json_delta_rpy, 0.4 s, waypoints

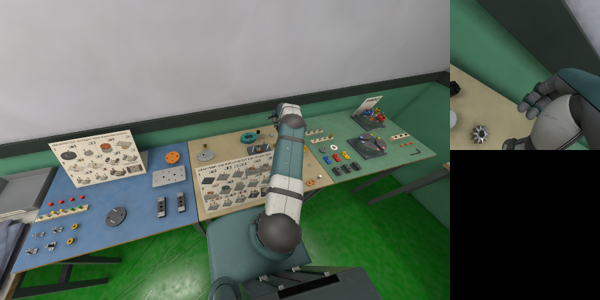R 737 -359 149, -6 -16 -99, 96 -26 -1, 41, tips 15 19 125, 21 75 126, 4 75 125. Base. Camera 13 157 901, 59 -12 -80, -20 -98 0

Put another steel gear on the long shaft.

{"arm": {"position": {"x": 13.3, "y": -16.5, "z": -2.1}, "rotation": {"roll": -1.6, "pitch": -0.4, "yaw": 1.1}, "thumb": {"thumb_x": 0.1, "thumb_y": 0.1, "thumb_z": 0.0}, "middle": {"middle_x": 0.0, "middle_y": 0.5, "middle_z": 0.0}}, "base": {"forward": -0.2, "left": 0.0, "turn_left": 0.0}}
